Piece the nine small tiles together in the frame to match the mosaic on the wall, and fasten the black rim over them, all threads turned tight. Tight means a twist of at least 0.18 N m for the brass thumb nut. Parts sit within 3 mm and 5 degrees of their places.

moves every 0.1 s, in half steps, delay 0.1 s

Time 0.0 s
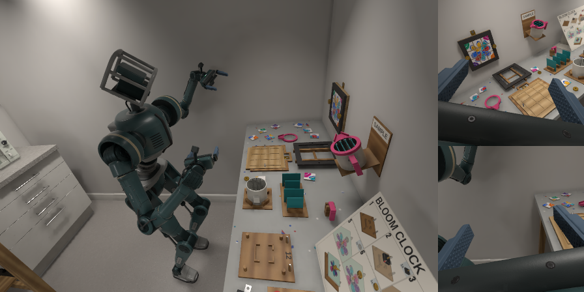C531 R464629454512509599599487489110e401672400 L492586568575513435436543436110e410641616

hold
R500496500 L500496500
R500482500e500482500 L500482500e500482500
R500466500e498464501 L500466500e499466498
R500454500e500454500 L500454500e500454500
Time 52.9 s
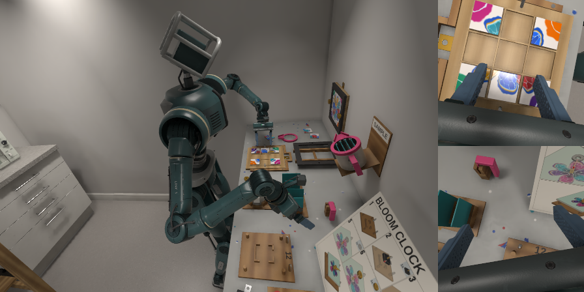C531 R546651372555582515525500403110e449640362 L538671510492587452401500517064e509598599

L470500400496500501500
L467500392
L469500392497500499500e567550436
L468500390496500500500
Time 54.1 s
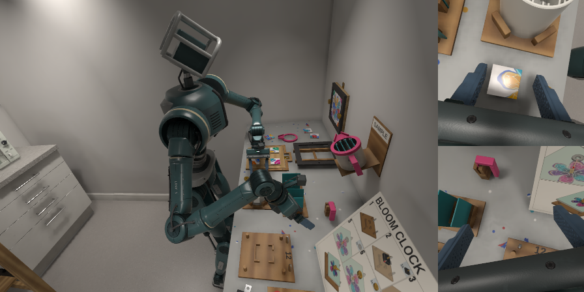C531 R546651372555582515525500403110e449639362 L522677457491585448402500518064e534627560

hold
L501500502
hold
L501502502
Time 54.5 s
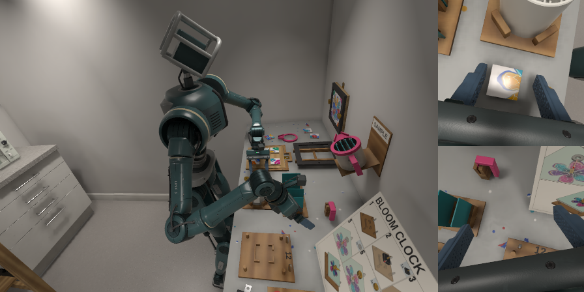C531 R546651372555582515525500403110e449639362 L523678457491585448402500518064e533628560

L503516501
L505532502500500500497e496504501
L505532502
L503526503500500500495
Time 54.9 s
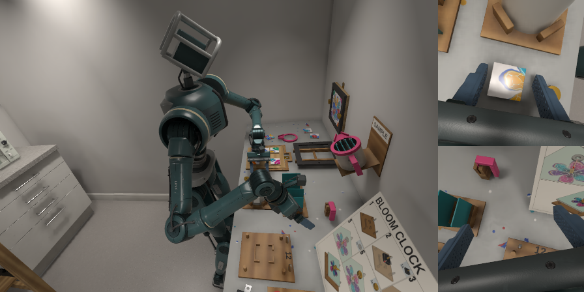C531 R546651372555582515525500403110e449639362 L523683457491585448402500518061e533628561

L501518502
L500510500
hold
hold
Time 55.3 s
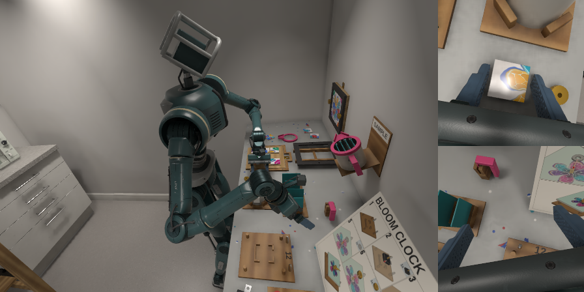C531 R546651372555582515525500403110e449639362 L524686457490585448402500518057e532629561

L500500500500500500490
hold
hold
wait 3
L500470500499500498497
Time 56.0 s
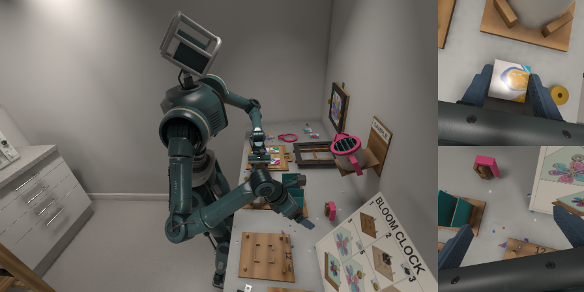C531 R546651372555582515525500403110e449639362 L523686457490585448402500518049e532629561

L501440502
L503432503
L505442507
L518464527
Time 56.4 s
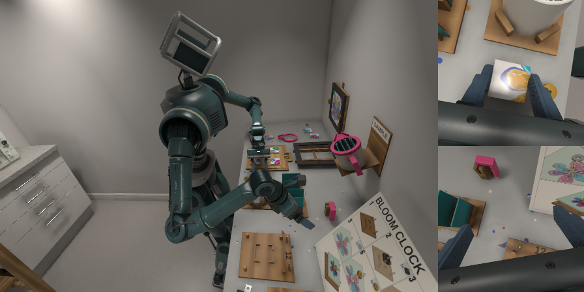C531 R546651372555582515525500403110e449639362 L524674458491585447402501518049e535624562

L531484550
L546496572
L557500589
L560500596e463444575
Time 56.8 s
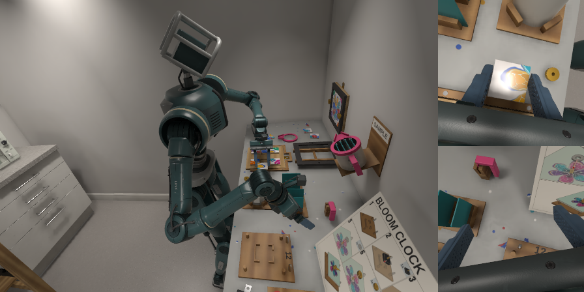C531 R546651372555582515525500403110e449639362 L530671468491585448402501518049e532619572

L561500598
L562502596
L557508589
L546520570502500499500
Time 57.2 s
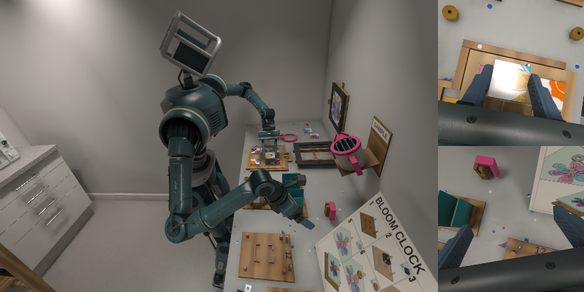C531 R546651372555582515525500403110e449639362 L546671492491584447402501517049e521606589

L528532549
L514528524
L506518509
L500508500
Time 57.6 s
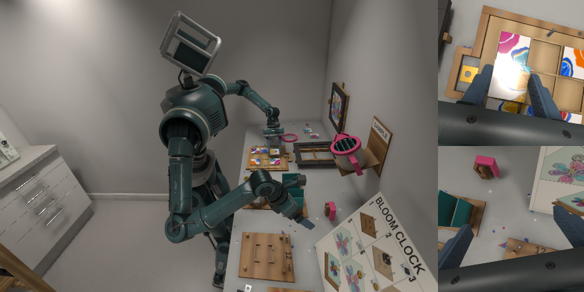C531 R546651372555582515525500403110e449639362 L551676501491585448402501517049e519606590

hold
L500500500
hold
L500502500
L500512500
L500524500501500502500
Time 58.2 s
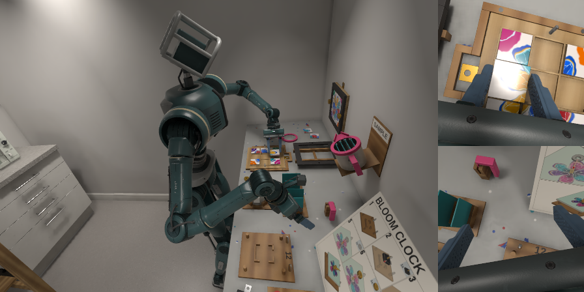C531 R546651372555582515525500403110e449639362 L551678501491585448402501517049e519607590

L500524500
L500516500
L500510500
L500506500500500500507
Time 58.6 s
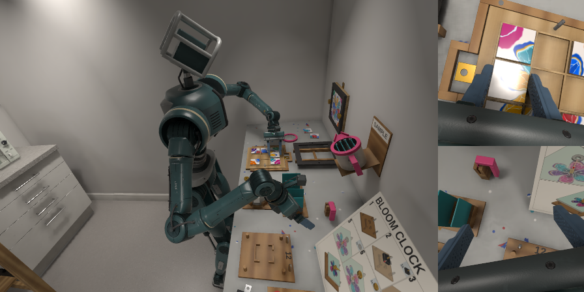C531 R546651372555582515525500403110e449639362 L551682501491585448402500517049e520609589

L500504500
hold
hold
hold
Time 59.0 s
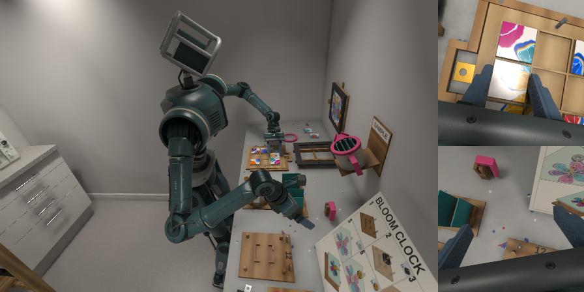C531 R546651372555582515525500403110e449639362 L551683501490585448402500517049e520609589

hold
hold
hold
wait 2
L500474500
